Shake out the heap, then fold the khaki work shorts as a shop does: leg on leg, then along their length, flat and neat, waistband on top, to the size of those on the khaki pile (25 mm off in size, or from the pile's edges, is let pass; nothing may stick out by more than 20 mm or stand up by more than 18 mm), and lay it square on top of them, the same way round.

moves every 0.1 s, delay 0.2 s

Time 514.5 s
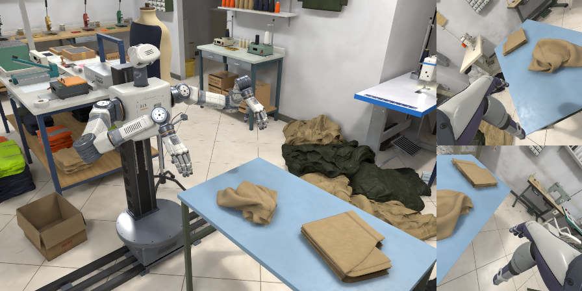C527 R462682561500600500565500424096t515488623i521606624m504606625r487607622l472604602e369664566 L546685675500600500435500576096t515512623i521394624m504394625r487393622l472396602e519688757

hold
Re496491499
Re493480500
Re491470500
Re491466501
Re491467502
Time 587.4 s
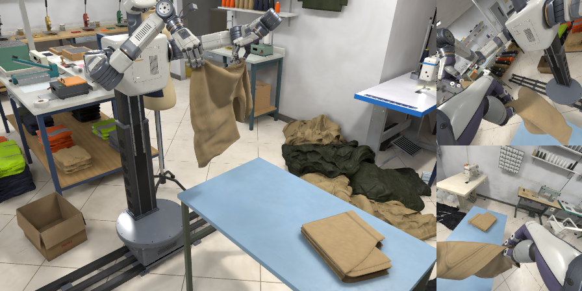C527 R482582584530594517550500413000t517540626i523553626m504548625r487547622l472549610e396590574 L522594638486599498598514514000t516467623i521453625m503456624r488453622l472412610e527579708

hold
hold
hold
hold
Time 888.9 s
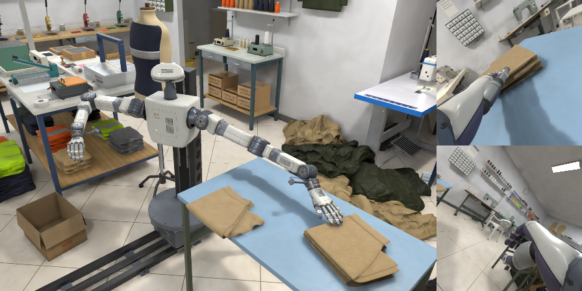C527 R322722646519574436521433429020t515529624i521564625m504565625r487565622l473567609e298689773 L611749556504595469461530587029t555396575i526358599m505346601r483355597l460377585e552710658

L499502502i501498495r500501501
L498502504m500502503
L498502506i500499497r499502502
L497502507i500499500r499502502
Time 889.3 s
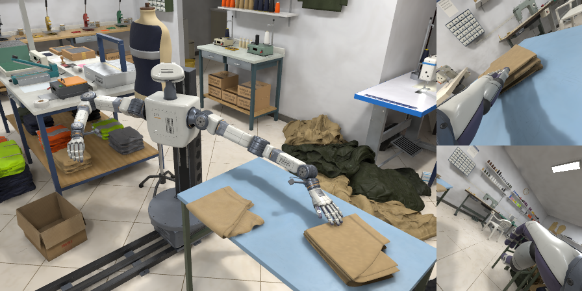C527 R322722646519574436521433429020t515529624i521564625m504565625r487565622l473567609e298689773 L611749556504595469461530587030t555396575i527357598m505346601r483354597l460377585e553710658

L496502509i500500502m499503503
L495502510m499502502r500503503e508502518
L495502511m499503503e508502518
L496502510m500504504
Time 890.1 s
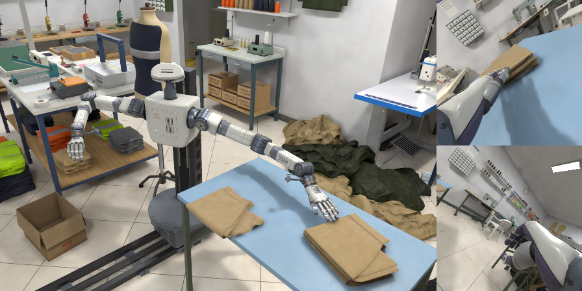C527 R322722645519574436521433429020t515529624i521564625m504565625r487565622l473567609e298689773 L608749562504595469461530587030t555396575i527356597m504347601r482355597l460377585e557713669

L498502506m500504505r500500501
Lr500498498
hold
hold
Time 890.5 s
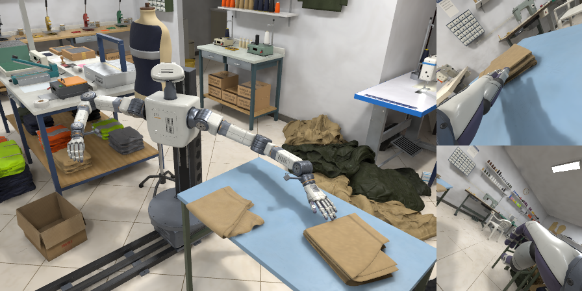C527 R322722645519574436521433429020t515529624i521564625m504565625r487565622l473567609e298689773 L607749564504595469461530587030t555396575i527356597m504346601r482358600l460377585e558715672

Lr500499499
hold
L500501500
L500496499m500505505
L500492496
L500492495
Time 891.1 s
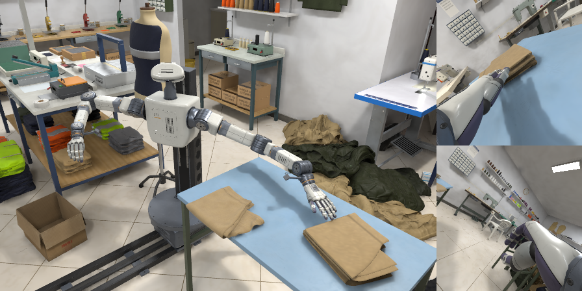C527 R322722645519574436521433429020t515529624i521564625m504565625r487565622l473567609e298689773 L607749565504595469461530587030t555396575i527356597m504346602r482355597l460377585e558715673

L501496494m500503503
L501499493m500498498
L502500491
L502501489m500496496
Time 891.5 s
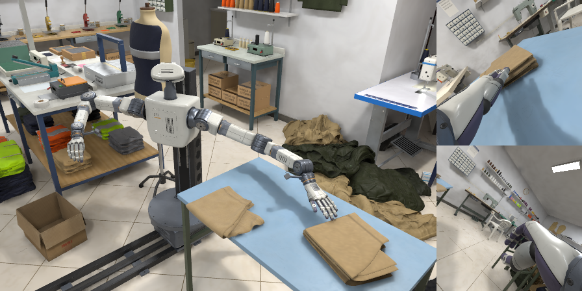C527 R322722645519574436521433429020t515529624i521564625m504565625r487565622l473567609e298689773 L607746563504595470461529587028t555396575i527356597m504351606r482355597l460377585e558713671

L503500488
L503501487
L505500488
L505500489
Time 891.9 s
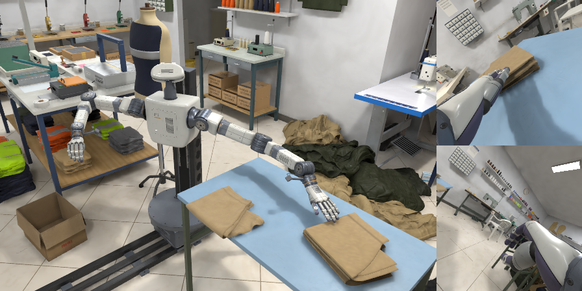C527 R322722645519574436521433429020t515529624i521564625m504565625r487565622l473567609e298689773 L608747559504595470461529587030t555396575i527356597m504347602r482355597l460377585e557710666

L504499491e493494483
L503500492e492496485
L502500494
L501504496
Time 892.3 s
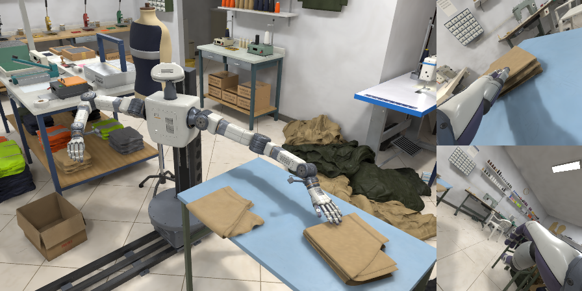C527 R322722645519574436521433429020t515529624i521564625m504565625r487565622l473567609e298689773 L610747555504595470461529587030t555396575i527356597m504347602r482355597l460377585e554707659

L501508498
L501511499
L500510499
L500509499
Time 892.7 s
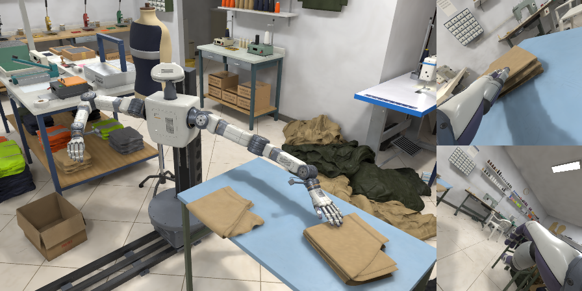C527 R322722645519574436521433429020t515529624i521564625m504565625r487565622l473567609e298689773 L610748554504595470461529587030t555396575i527356597m504347602r482355597l460377585e552707656

hold
Lr500502503
L499505501i500499499m499503503r500503503
Lm499503504r500503503
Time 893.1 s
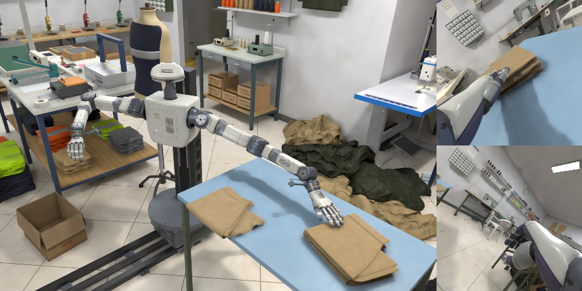C527 R322722646519574436521433429020t515529624i521564625m504565625r487565622l473567609e298689773 L611749553505595469461531587031t555396575i527356597m505345600r482353595l460377585e551708654

Li499501500m499504504r500504504
Li500500499m499504505
L499505501i500501500
L498507502m499504505r500504505
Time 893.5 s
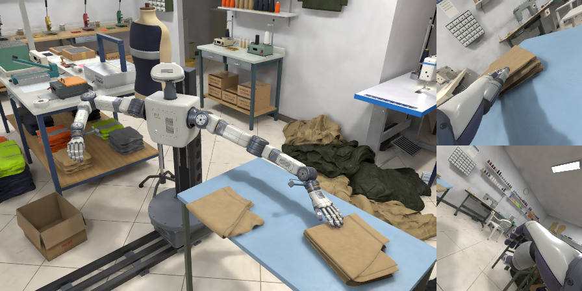C527 R322722646519574436521433429020t515529624i521564625m504565625r487565622l473567609e298689773 L611749553505595468461531587031t555396575i527356597m504345600r482354595l460377585e551708654

L498508502i500501501m499505506
L498509503r500505506
L498509502
hold
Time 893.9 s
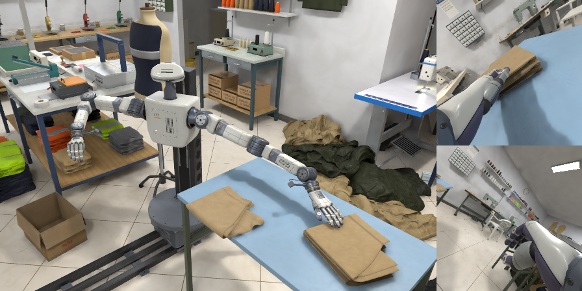C527 R322722646519574436521433429020t515529624i521564625m504565625r487565622l473567609e298689773 L611750553505595468461531587031t555396575i527357596m504345600r482353595l460377585e551709655

L499508502m500506506r500506507
L499508502m500506507
Lm500507507
hold
L498508503m500507508
L498508504
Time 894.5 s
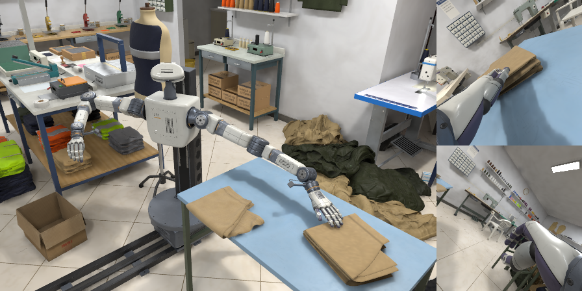C527 R322722646519574436521433429020t515529624i521564625m504565625r487565622l473567609e298689773 L611750553506594467461532586030t555396575i527357596m504345600r482354596l460377585e551709655

L497508505m500507508
L497508506
L496508508
L496508509i500501501r500507507
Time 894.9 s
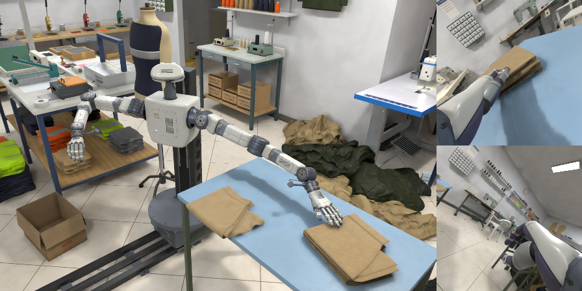C527 R322722646519574436521433429020t515529624i521564625m504565625r487565622l473567609e298689773 L610750554506594468461532586030t555396575i527357596m504345600r482354596l460377585e552709657

L496508510i500499500
L496508509m499508509r500508508
L496508509i500500501m499509509r501509508
L496508508r500509509e506496510
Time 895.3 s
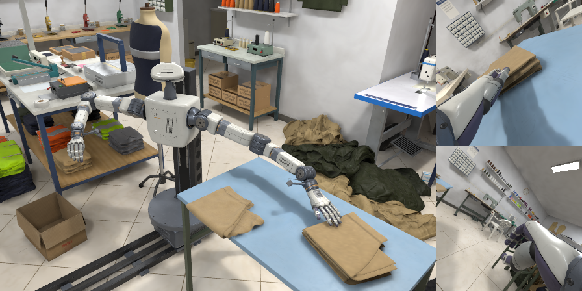C527 R322722646519574436521433429020t515529624i521564625m504565625r487565622l473567609e298689773 L609750556505595468461532587031t555396575i527356596m505345600r482354596l460377585e555708661

L497508507
L498509506m500509509r500507507
Lm500509509r501507508
Lm500509509r501507508
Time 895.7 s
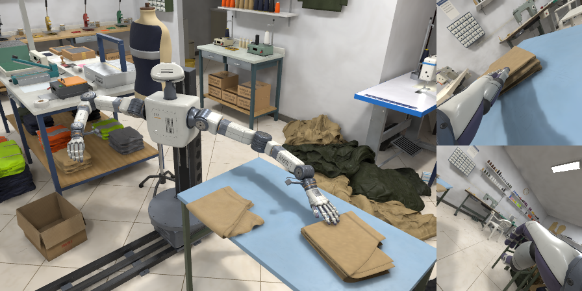C527 R322722646519574436521433429020t515529624i521564625m504565625r487565622l473567609e298689773 L608750558506594468461532587030t555396575i527356597m504346601r482355596l460377585e557707665

hold
Lr500508509
L499509503m499509510
L498509504
L497509507r500507507
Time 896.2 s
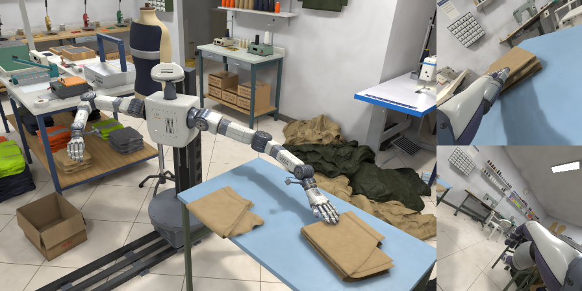C527 R322722646519574436521433429020t515529624i521564625m504565625r487565622l473567609e298689773 L608750558506594467461532586030t555396575i527356597m504347601r483355597l460377585e557707666

L496510510r500508508
L495510513m500508508r501508507
L494509517m500509509r501508507
L493509520r501508508
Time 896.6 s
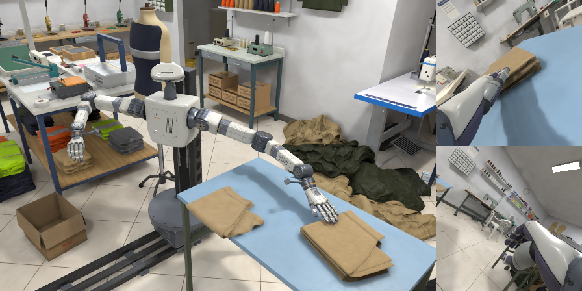C527 R322722646519574436521433429020t515529624i521564625m504565625r487565622l473567609e298689773 L607750559506594467461532586030t555396575i527356597m504346602r482355597l460377585e558708668

L493509521m500509509
L493509522r500509509
L493509522m500510509r500508508
L493509523
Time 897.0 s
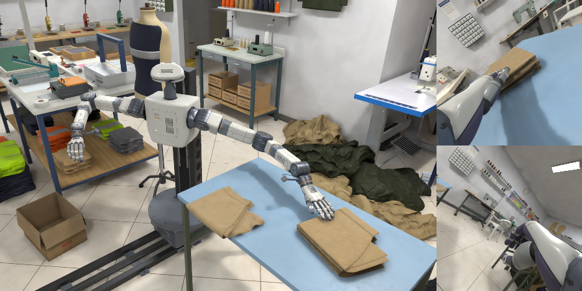C527 R322722646519574436521433429020t515529624i521564625m504565625r487565622l473567609e298689773 L605750565506594467462532587030t555396575i527356597m504346602r483355597l460377585e560712676

L493509523e502508524
L493508522m500510509
L494508522m500509509
L494508522
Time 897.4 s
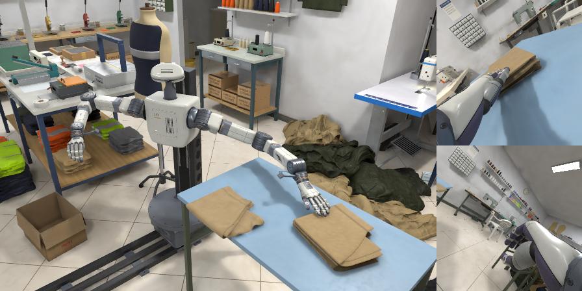C527 R322722646519574436521433429020t515529624i521564625m504565625r487565622l473567609e298689773 L602750571506594467462532587030t555396575i527356597m505347602r483355597l460377585e560717684

L493508522
L493508522m499509510r499508508
L493508521
L495508519m499510510
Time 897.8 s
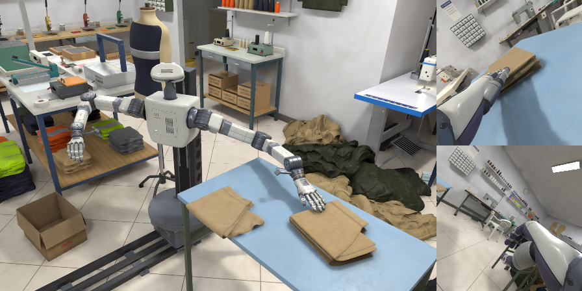C527 R322722646519574436521433429020t515529624i521564625m504565625r487565622l473567609e298689773 L599750579505594467462532587030t555396575i527356597m505347602r483355597l460377585e560720692

L496508516
L497508513
L498508510r499507508
hold
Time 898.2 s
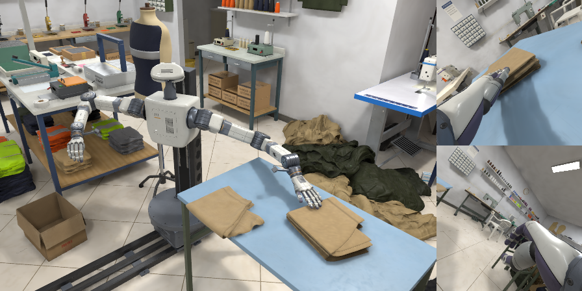C527 R322722646519574436521433429020t515529624i521564625m504565625r487565622l473567609e298689773 L597750584505594467462532587030t555396575i527356597m504347602r483356598l460377585e560723698

hold
Lr499507507
Lr499508508
hold
L500509507r499507507
L499509511m500509509
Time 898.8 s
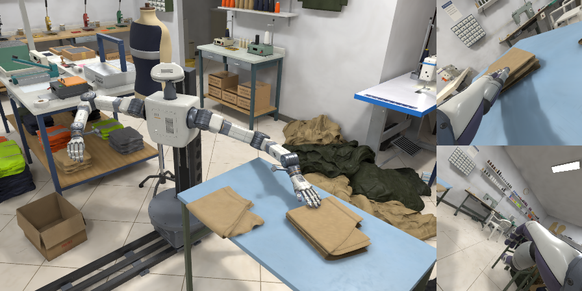C527 R322722646519574436521433429020t515529624i521564625m504565625r487565622l473567609e298689773 L596750586505594467462532587030t555396575i527356597m504347602r482355598l460377585e559723700

L497508516e497507511
L496508520e493514513
L495508524e492515517
L494508527
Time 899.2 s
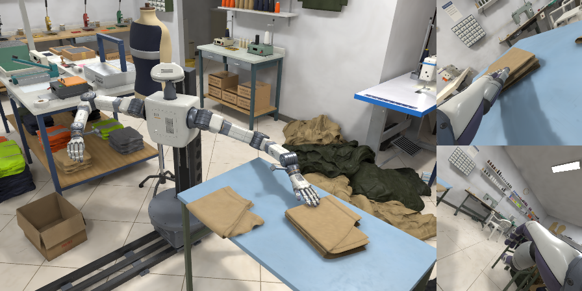C527 R322722646519574436521433429020t515529624i521564625m504565625r487565622l473567609e298689773 L596750588505594467462532587030t555396575i527356597m504347602r482355597l460377585e559724702

L493508530
L492508530
L491508530e489512523
L491508529m499510510e486518519
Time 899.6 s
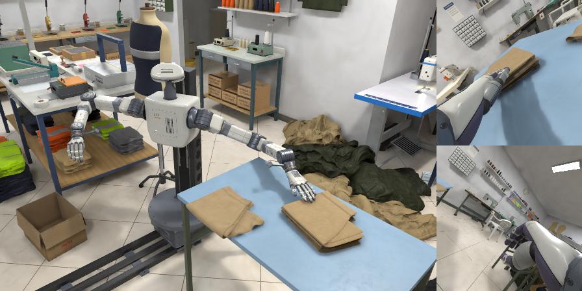C527 R322722646519574436521433429020t515529624i521564625m504565625r487565622l473567609e298689773 L593750598506594467462532587030t555396575i527356597m504347602r482355597l460377585e556729709

L490507529e486517519
L488507528e488511522
L486507527r499508508
L484508526m500510510
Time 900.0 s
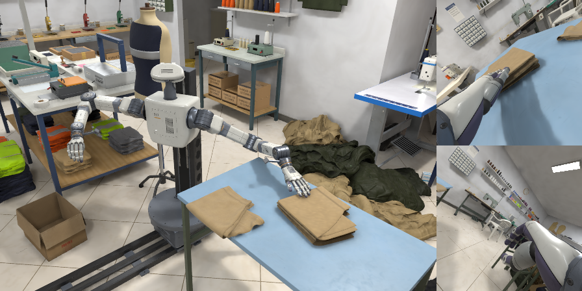C527 R322722645519574436521433429020t515529624i521564625m504565625r487565622l473567609e298690773 L589750607506594467462532587030t555396575i527356597m504346602r482355597l460377585e551735717

L483508526
L482507525m501510511r501508508
L482507524m502510511
L482507524e484509518
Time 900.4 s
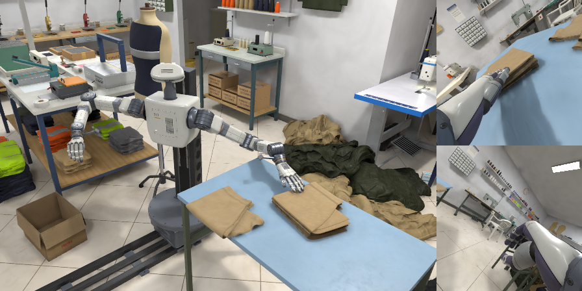C527 R322722646519574436521433429020t515529624i521564625m504565625r487565622l473567609e298690773 L583750616506594467462532586030t555396575i527356597m503346601r481355597l460377585e546738726

L482507524e480515514
L482507523m503511511e481514513
L487507516m503512511r501509508
hold
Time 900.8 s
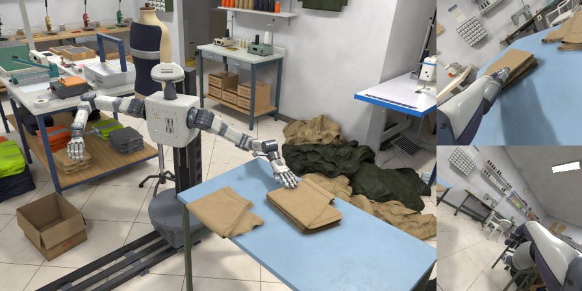C527 R322722646519574436521433429020t515529624i521564625m504565625r487565622l473567609e298689773 L577750623506594467461532586030t555396575i527356597m503346601r482355597l460377585e540742732

Lm503511510
Lm503510510r501510509
Lr501509509
L498507504
L496507507
